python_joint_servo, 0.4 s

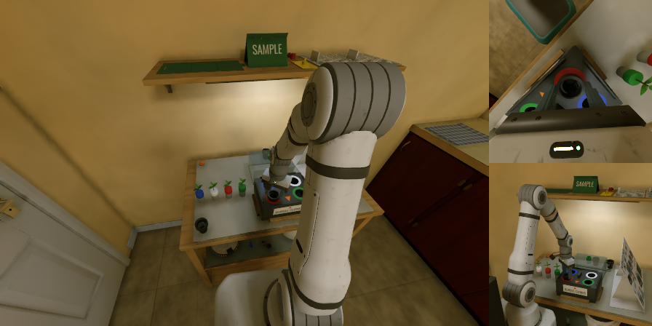R joints 5 17 130 -1 33 28, 448 -33 145, 1 -1 -100, 54 84 0, 54. Torso joints 533. Base. Camera 7 142 750, 73 -7 -68, -10 -100 0
arm.servo_j([0.083, 0.289, 2.265, -0.011, 0.575, 0.497])
arm.gripper.move(0.054)
torso.move(0.533)
base.move(0.000, 0.000, 0.000)

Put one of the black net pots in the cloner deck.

arm.servo_j([0.083, 0.318, 2.274, -0.011, 0.536, 0.498])
arm.gripper.move(0.052)
